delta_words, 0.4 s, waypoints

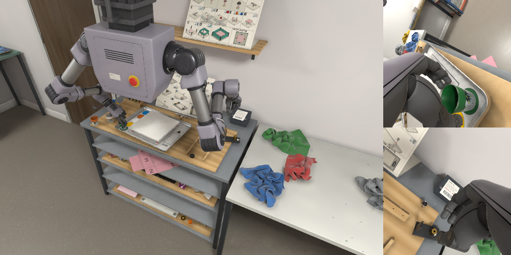R 231 767 1146, -4 100 -8, 39 9 92, 21, tips 15 29 124, 22 65 125, 5 65 125, -11 40 66, -27 38 59. L -442 949 1274, 28 93 24, -68 2 73, 56, tips 15 -11 124, 24 -82 125, 5 -82 125, -11 -40 66, -27 -38 59. Base. Camera 1019, 1 61 79, 100 -2 0

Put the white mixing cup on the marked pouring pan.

R right 0 close 1t500500500i500501500m500500500r500500500l500500500 L left 38 up 41 away 26 tipnear 6 ccw 7 tipleft 5 open 1t500501500i500500500m500500500r500500500l500500500 B500500500
